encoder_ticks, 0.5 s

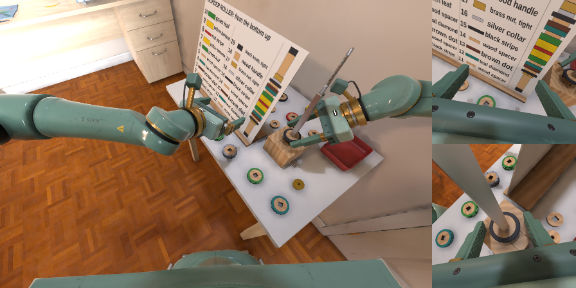R joints -42 111 34 115 -50 41 -87, 480 -237 802, 11 70 -70, 99 -16 0, 62. L joints 96 29 -100 124 31 -66 -83, 538 -38 843, 66 -58 -47, -66 -75 0, 110. Torso joints 168. Base. Camera 217 -3 1183, 53 -2 -85, -5 -100 0
1574,3309,2434,3360,1476,2513,1061,62,3141,2382,914,3463,2396,1296,1098,110,168,0,0,2048

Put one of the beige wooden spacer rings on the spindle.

1623,3246,2431,3360,1395,2597,1081,62,3135,2382,911,3458,2388,1302,1098,110,171,0,0,2048
